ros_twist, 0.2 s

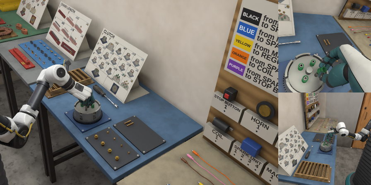R 511 -326 982, 25 4 -97, 17 -98 0, 8, tips 15 36 124, 24 59 125, 6 60 124, -10 42 56, -22 42 51. Base. Camera -544 -845 1852, 80 20 -57, 28 -96 7

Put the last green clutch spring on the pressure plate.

twist: {linear: {x: -0.001, y: 0.002, z: -0.002}, angular: {x: -0.05, y: 0.05, z: 0.00}}
gripper: {position: 0.000}
thumb: {thumb_x: 0.000, thumb_y: 0.000, thumb_z: 0.000}
index: {index_x: 0.000, index_y: 0.000, index_z: 0.000}
middle: {middle_x: 0.000, middle_y: 0.000, middle_z: 0.000}
ring: {ring_x: 0.000, ring_y: 0.000, ring_z: 0.000}
little: {little_x: 0.000, little_y: 0.000, little_z: 0.000}
cmd_vel: {linear: {x: 0.000, y: 0.000}, angular: {z: 0.00}}
